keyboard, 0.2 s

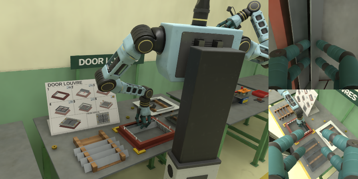R 504 69 1259, -76 65 0, 1 1 100, 30, tips 19 -23 131, 19 23 131, -19 23 131, -19 -23 131. L 109 653 1119, 2 100 -3, 57 -3 -82, 9, tips 19 12 131, 19 -13 131, -19 -13 131, -19 12 131. Base. Camera 685, 3 35 94, 100 -9 0

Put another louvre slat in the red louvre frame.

L> a1 r3 w2
